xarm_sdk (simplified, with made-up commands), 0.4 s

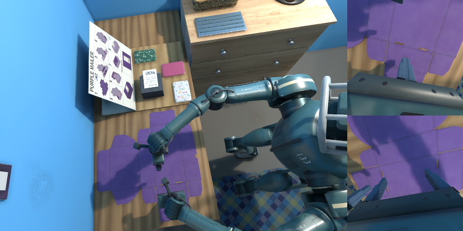R 648 -60 878, 14 12 -98, 1 -99 -12, 101. L 614 104 841, 10 -24 -96, -99 0 -11, 0. Base. Camera 546 102 1822, -1 -35 -94, -99 15 -5
right.set_servo_cartesian([648.0, -60.1, 878.1, -173.3, -8.0, -0.6])
right.set_gripper_position(782)
left.set_servo_cartesian([613.8, 104.5, 841.2, -173.7, -13.9, -91.7])
left.set_gripper_position(0)
base.move(0.0, 0.0, 0.0)

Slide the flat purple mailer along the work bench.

right.set_servo_cartesian([647.9, -59.7, 817.7, -173.2, -8.0, -0.7])
right.set_gripper_position(695)
left.set_servo_cartesian([614.2, 104.2, 809.1, -173.3, -14.2, -91.3])
left.set_gripper_position(7)
base.move(-0.2, -0.1, 0.0)
